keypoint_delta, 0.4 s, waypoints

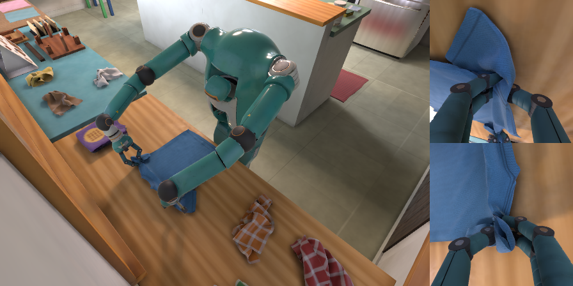R -367 947 737, 41 89 -19, -74 21 -64, 0, tips 0 -5 142, 12 9 145, -12 8 145. L -176 947 534, -9 92 38, -73 20 -65, 0, tips 0 1 141, 12 -6 145, -12 -7 145. Base. Camera 1761, 0 74 67, 100 0 0

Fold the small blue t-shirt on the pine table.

R504498496493505508485506504t500493502i500503500m500504501 L497499504493507479515503498t500517505i500490502m500491501 B500500500
